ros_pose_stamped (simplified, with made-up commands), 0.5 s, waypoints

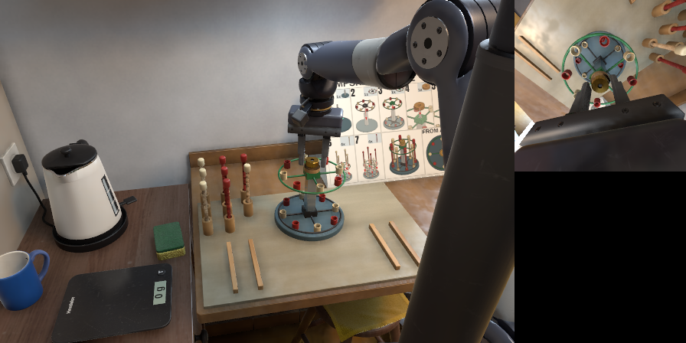R 504 252 176, 0 1 -100, 8 100 1, 38. Base. Camera -265 261 623, 84 13 -53, 14 -99 -2
pose: {position: {x: 0.5036, y: 0.2520, z: 0.1763}, orientation: {x: 0.041, y: 0.999, z: 0.003, w: 0.000}}
gripper: {position: 0.0379}
base: {forward: 0.0000, left: 0.0000, turn_left: 0.000}

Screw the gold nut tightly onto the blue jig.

pose: {position: {x: 0.5037, y: 0.2521, z: 0.1763}, orientation: {x: 0.208, y: 0.978, z: 0.003, w: 0.000}}
gripper: {position: 0.0000}
